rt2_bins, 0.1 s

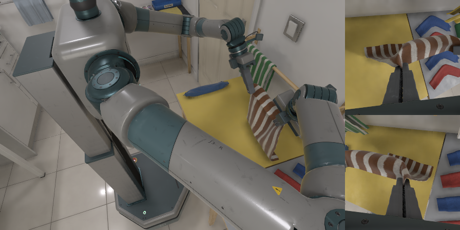R 576 -282 1050, 24 37 -90, 9 -93 -36, 2. L 577 -100 1049, 22 -47 -85, -14 -88 45, 3. Base. Camera 132 -585 1641, 12 63 -77, 95 -30 -9

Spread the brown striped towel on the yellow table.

0 128 128 128 128 128 128 252 128 128 128 128 128 128 252 128 128 128
